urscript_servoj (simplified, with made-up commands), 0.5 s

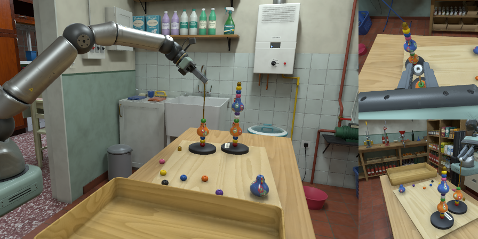R joints 46 39 19 58 -57 57 -113, 574 -541 324, 13 -75 -64, -99 -17 0, 21. Torso joints 508. Camera -515 -803 406, 92 32 -22, 33 -94 2
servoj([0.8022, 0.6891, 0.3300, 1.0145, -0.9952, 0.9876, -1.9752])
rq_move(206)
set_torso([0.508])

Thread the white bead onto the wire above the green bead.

servoj([0.7897, 0.7259, 0.2709, 1.2066, -1.1123, 0.8332, -1.7529])
rq_move(255)
